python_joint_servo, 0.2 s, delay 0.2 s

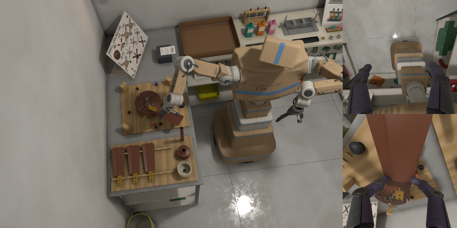R joints 11 127 -42 100 -68 21 124, 119 -681 135, -23 -17 -96, 78 -62 -8, 50, tips 0 -34 146, 0 33 147. L joints 125 9 -99 121 -69 26 -66, 282 92 152, 0 0 -100, 0 -100 0, 126, tips 0 75 146, 0 -74 147. Torso joints 454. Base. Camera 967 -623 1754, -46 -1 -89, 11 99 -7
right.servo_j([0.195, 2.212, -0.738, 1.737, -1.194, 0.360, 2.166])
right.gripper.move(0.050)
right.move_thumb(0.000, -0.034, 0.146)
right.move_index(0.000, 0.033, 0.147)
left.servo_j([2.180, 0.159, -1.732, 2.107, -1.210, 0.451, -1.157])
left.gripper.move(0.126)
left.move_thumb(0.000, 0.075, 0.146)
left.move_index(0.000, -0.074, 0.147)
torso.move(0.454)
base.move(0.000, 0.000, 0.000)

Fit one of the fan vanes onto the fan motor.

right.servo_j([0.235, 2.213, -0.781, 1.787, -1.203, 0.370, 2.307])
right.gripper.move(0.036)
right.move_thumb(0.000, -0.017, 0.142)
right.move_index(0.000, 0.012, 0.141)
left.servo_j([2.179, 0.159, -1.733, 2.106, -1.210, 0.449, -1.158])
